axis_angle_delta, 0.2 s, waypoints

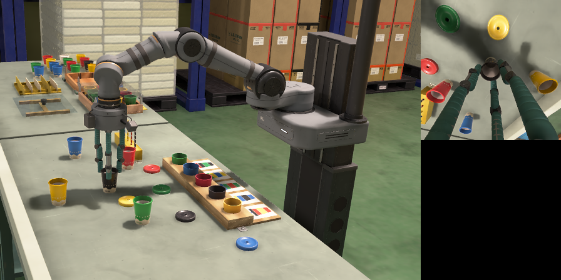R 696 6 67, 0 0 -100, 34 94 0, 47. Base. Camera 1111 1427 706, -44 -83 -34, -89 44 6

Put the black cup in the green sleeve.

position: -0.9 -0.3 0.4; gripper: 4.5
base: 0.0 0.0 0.0
